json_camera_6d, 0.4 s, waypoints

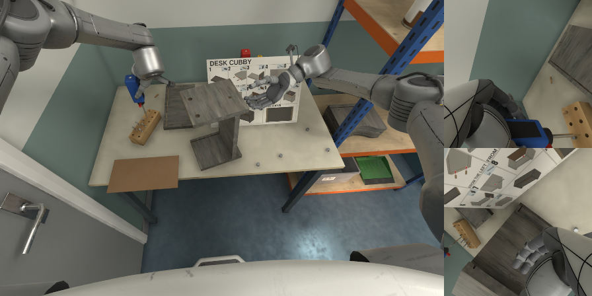R 99 -191 713, -94 23 -26, -9 56 82, 44, tips 14 20 134, 25 80 135, 6 81 135, -11 81 131. L -330 -225 808, -54 54 64, 16 82 -55, 35, tips 14 -22 134, 26 -73 136, 7 -74 135, -12 -74 131. Base. Head -5 56. Camera 1570, 0 -56 -83
{"right": {"position": [0.099, -0.191, 0.713], "rotation": [-0.337, -0.793, 0.507, -0.091, 0.563, 0.821], "gripper": 0.044, "thumb": [0.014, 0.020, 0.134], "index": [0.025, 0.080, 0.135], "middle": [0.006, 0.081, 0.135], "ring": [-0.011, 0.081, 0.131]}, "left": {"position": [-0.330, -0.225, 0.808], "rotation": [0.826, 0.200, 0.527, 0.155, 0.818, -0.553], "gripper": 0.035, "thumb": [0.014, -0.022, 0.134], "index": [0.026, -0.073, 0.136], "middle": [0.007, -0.074, 0.135], "ring": [-0.012, -0.074, 0.131]}, "base": [0.000, 0.000, 0.000], "head": [-0.089, 0.976]}

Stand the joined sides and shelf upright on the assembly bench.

{"right": {"position": [0.099, -0.191, 0.713], "rotation": [-0.337, -0.794, 0.507, -0.091, 0.563, 0.821], "gripper": 0.044, "thumb": [0.013, 0.021, 0.134], "index": [0.025, 0.081, 0.135], "middle": [0.006, 0.081, 0.135], "ring": [-0.011, 0.081, 0.131]}, "left": {"position": [-0.345, -0.235, 0.803], "rotation": [0.815, 0.131, 0.565, 0.250, 0.800, -0.546], "gripper": 0.020, "thumb": [0.022, -0.082, 0.102], "index": [0.021, -0.037, 0.119], "middle": [0.006, -0.054, 0.127], "ring": [-0.011, -0.065, 0.128]}, "base": [0.000, 0.000, 0.000], "head": [-0.088, 0.976]}
